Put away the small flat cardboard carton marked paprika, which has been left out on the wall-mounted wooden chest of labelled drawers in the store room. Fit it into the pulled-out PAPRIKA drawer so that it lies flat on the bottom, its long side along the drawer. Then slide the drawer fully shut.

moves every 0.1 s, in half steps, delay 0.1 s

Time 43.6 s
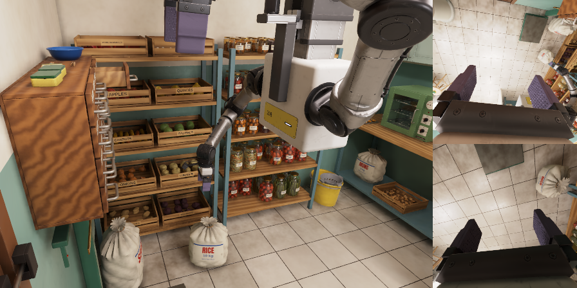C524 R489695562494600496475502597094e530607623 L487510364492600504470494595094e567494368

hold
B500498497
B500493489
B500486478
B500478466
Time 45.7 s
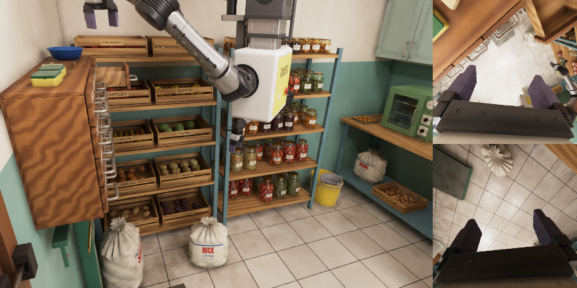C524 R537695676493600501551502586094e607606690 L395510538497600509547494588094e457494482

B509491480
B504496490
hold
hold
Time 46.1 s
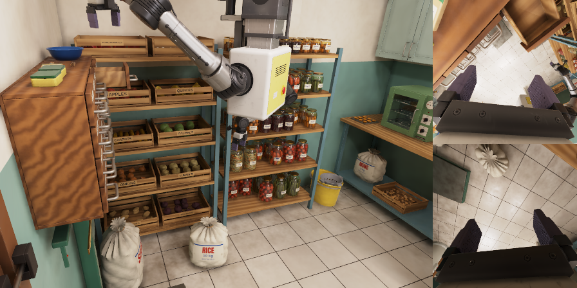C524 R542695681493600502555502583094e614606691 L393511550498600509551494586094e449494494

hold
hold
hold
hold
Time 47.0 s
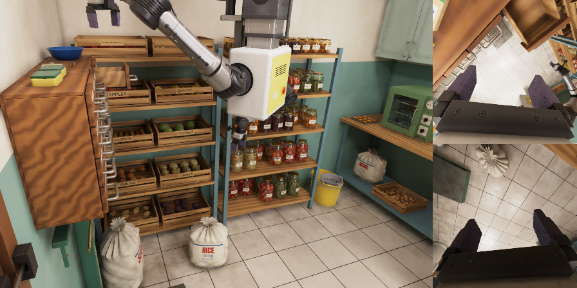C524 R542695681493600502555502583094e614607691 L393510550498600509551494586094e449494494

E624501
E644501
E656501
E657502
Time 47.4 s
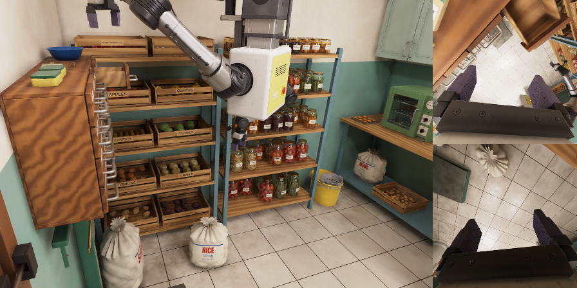C524 R542695681493600502555502583094e614607691 L393510550498600509551494586094e449494494

E648502
E630501
E604501
E571501
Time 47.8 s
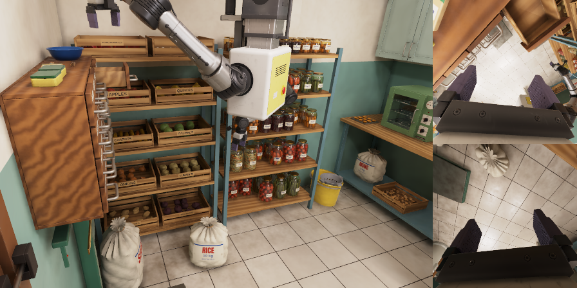C524 R542695681493600502555502583094e614607691 L393510550498600509551494586094e449494494

hold
hold
hold
hold
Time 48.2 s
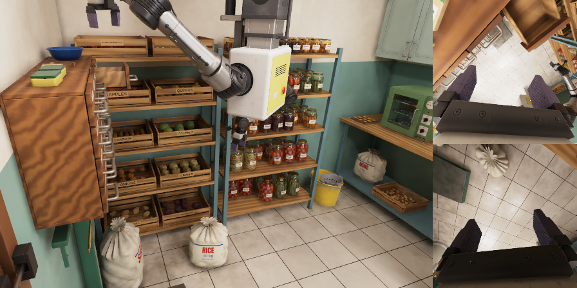C524 R542695681493600502555502583094e614607691 L393510550498600509551494586094e449494494

hold
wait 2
L485506491507506505500e491518484
L469514482514510511500e481536468
L454520474522514516500
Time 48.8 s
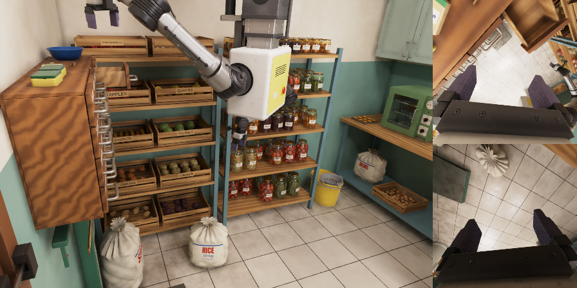C524 R541695681493600502555502583094e614607691 L390511549495599512554492584094e449495492

L446522470525518519500
L441524467527520521500
L439526467525520523500
L439526465524518524500
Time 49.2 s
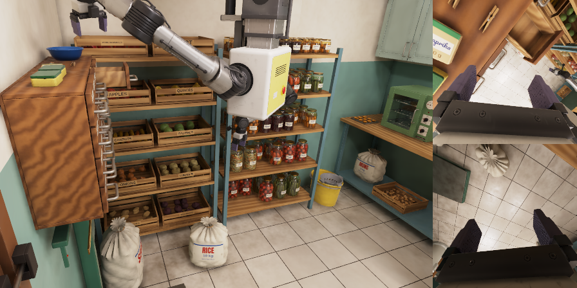C524 R542695681493600502555502583094e614606691 L379516542485594531566486574094e445505483

L439526465524518524500
L435528462522520526500
L432532460518520525500
L427540455512522526500
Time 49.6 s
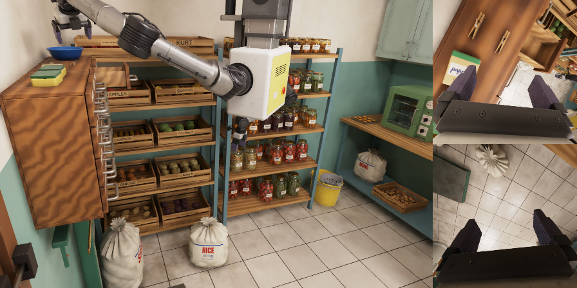C524 R542695681493600502555502583094e614606691 L365522535475583549578488561094e443515476

L425548453508522526500
L438546461503518519500
L456536470498514512500
L478520486497508508500
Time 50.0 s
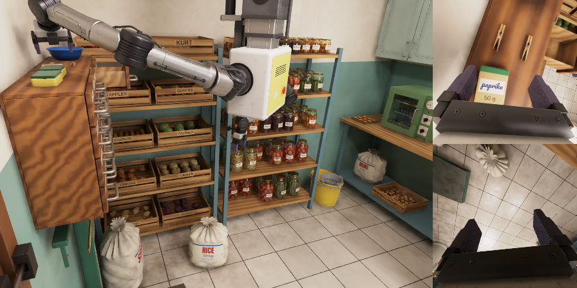C524 R542695681493600502555502583094e614607691 L351531526470577557587498548094e438523476

hold
L500500500
hold
hold
L500500500
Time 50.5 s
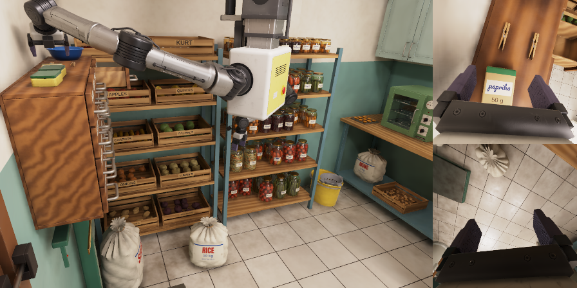C524 R542695681493600502555502583094e614607691 L349533525470576557589500546094e437525478

L498510500500500500495e502496498
L496524497
L496534497500500500490
L496540497
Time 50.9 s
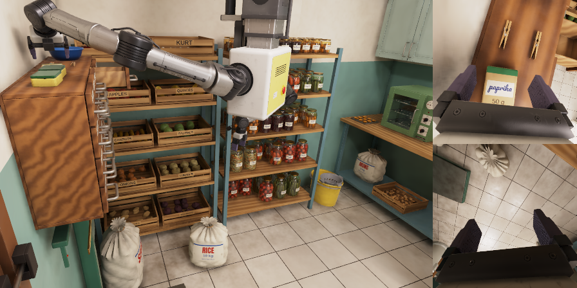C524 R542695681493600502555502583094e614606691 L348536524470576557589500546094e437525477

L496536499500500500486
L498530500
L500522502
L500514500
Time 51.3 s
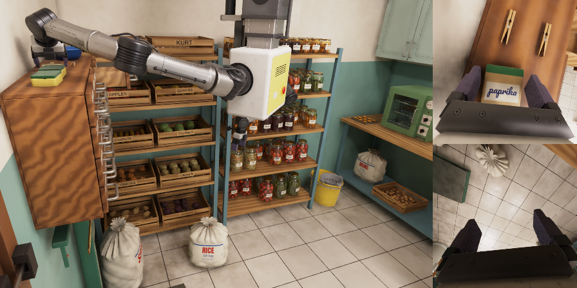C524 R542695681493600502555502583094e614606691 L348543524470576557589500546080e437528475

L500508500500500500484
L498502502
hold
L500500502
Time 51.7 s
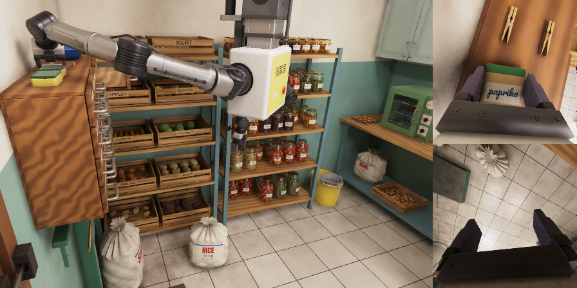C524 R542695681493600502555502583094e614606691 L347545525470576557589500546069e437529474

hold
L500500500500500500494
hold
L501484504500496500500
L506458513500488500500
L511442528500478500500
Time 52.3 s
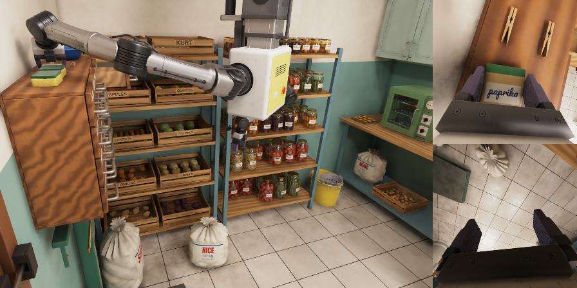C524 R542695681493600502555502583094e614606691 L348544525469576557588500547069e437529475

L515444541500468500500
L520460550502464500500
L521482552502462500500e519468497
L522498550500462500500e514474500
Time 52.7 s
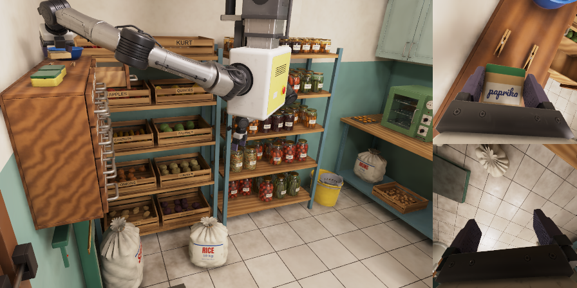C524 R542695681493600502555502583094e614606691 L351533533458576549576500565069e440522475

L522500550500462500500e505484505
L522500550500462500500e500484512
L523502553502462500500e497484520
L523502553502460502500e493482527
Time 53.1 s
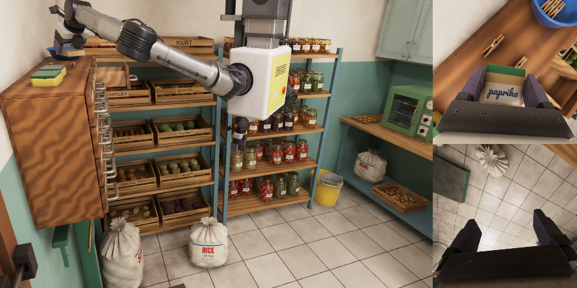C524 R542695681493600502555502583094e614606691 L356533544446576535555500584069e441517476

L524502551500460500500
L524500551500462500500
L524500551500462500500e490476547
L524500551500460500500e485482552
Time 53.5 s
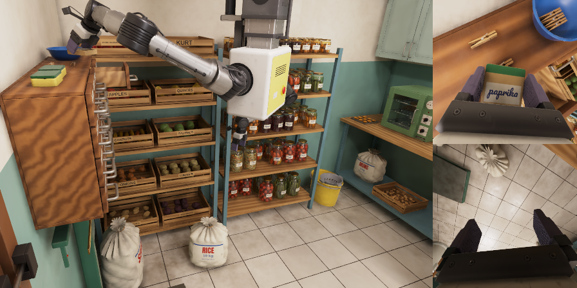C524 R542695681493600502555502583094e614607691 L361533555437575519529500596069e440512483

L524502551500460500500
L524504551500462502500
L526508551500462500500
L527520553500462498500
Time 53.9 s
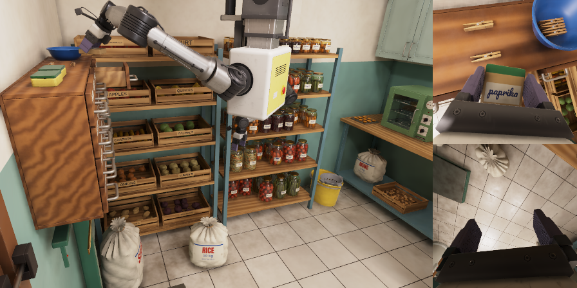C524 R542695681493600502555502583094e614606691 L366533566434575500500500600069e438507496

L531536558500462498500
L529546556500466498500
L522548546500474498500e491498563
L515534529500484498500
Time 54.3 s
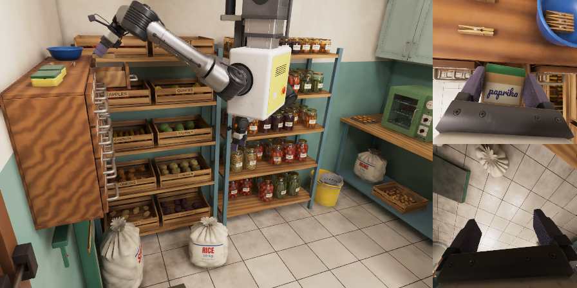C524 R542695681493600502555502583094e614607691 L372540578437576482473500596069e436504512

L506516511500494498500
L502504502
hold
hold
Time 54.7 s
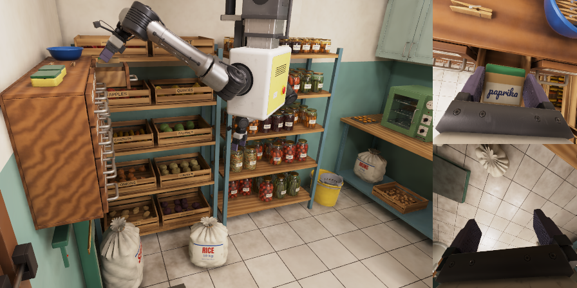C524 R542695681493600502555502583094e614606691 L374545581439576478466500594069e435505517

L490520496
L479544492
L473560489
L475562492e478538496
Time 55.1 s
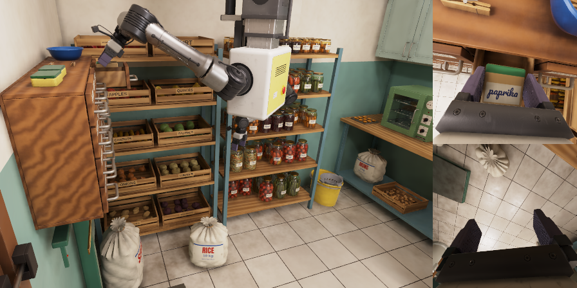C524 R542695681493600502555502583094e614606691 L371551580439576478466500594069e434507517

L477560492e477546492
L479554492
L485546493
L490536496
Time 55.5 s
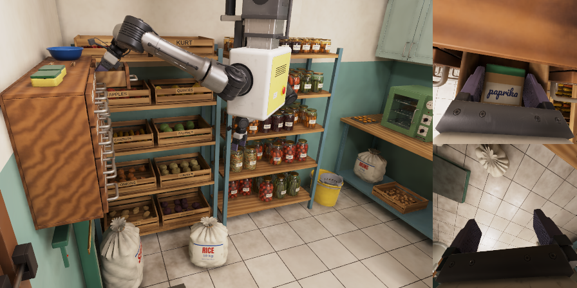C524 R542695681493600502555502583094e614607691 L367563579439576478466500594069e429515516

L494524497
L498512498500500500510
L498506500500500500509
L498502500
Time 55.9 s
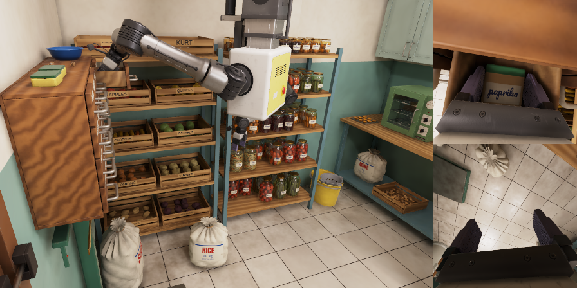C524 R542695681493600502555502583094e614607691 L366568578439576478466500594069e428518516

hold
hold
hold
hold
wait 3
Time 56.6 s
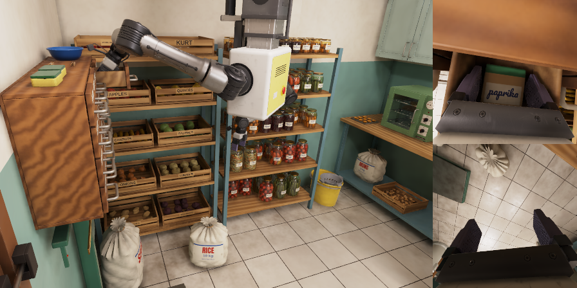C524 R542695681493600502555502583094e614607691 L365568578439576478466500594078e428518516

hold
L506470503
L511440504500500500494
L519418507500504500500
L527412511500508500477
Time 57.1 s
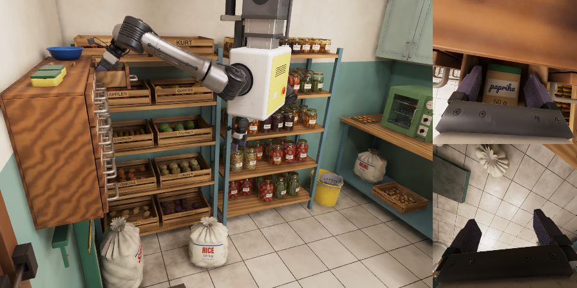C524 R541695681493600502555502583094e614607691 L367560579439576478466500594078e429516515

L541418519500520500500
L554434526500532500469
L564462529500538502500e520474469
L568484532500538502476e515482470
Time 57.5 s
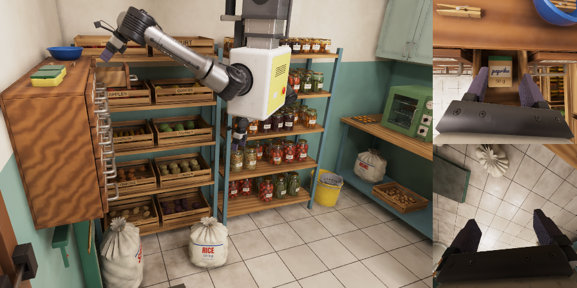C524 R542695681493600502555502583094e614607691 L377544583436576489483500599053e433508512

L570498532500538500500e511492473
L570500530500540500483e509496473
L570502530500540502500
L568506530502538502492
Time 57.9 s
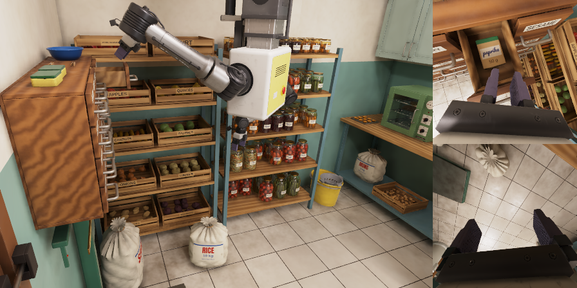C524 R542695681493600502555502583094e614607691 L392543590434575508513500599022e436506506

L558524528502536500500
L543544522500532500500
L524562512500524500500
L506568503500514500500e485528491
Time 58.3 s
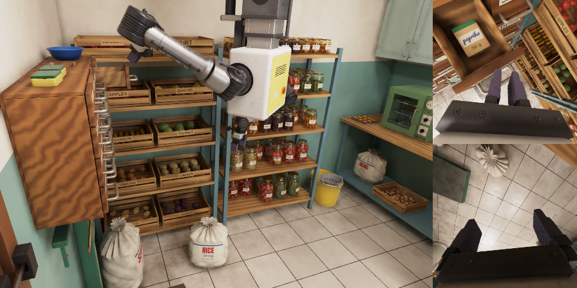C524 R542695681493600502555502583094e614607691 L403549595438574524537501593016e435508502

L485556493500508498500e490526490
L468536488e492522488
L448518481500500500500
L431508474502496502500
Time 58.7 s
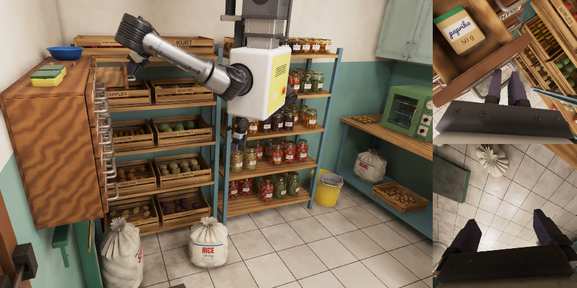C524 R542695681493600502555502583094e614607691 L399559593439574528542500591016e433513500

L420504468501492504500
L416502467501492504500
L414500467501492504500
L416498467503490505500e497512493
